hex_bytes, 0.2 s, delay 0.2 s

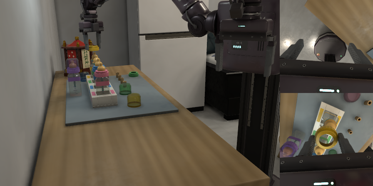R -236 172 1336, 0 100 0, 76 0 65, 56. L 254 154 670, 0 100 0, -77 0 63, 110. Base. Camera 384, -1 30 95, 100 3 0

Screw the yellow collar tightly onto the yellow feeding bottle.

80C8047FB7F18057C48C3800800800800800800000800800800
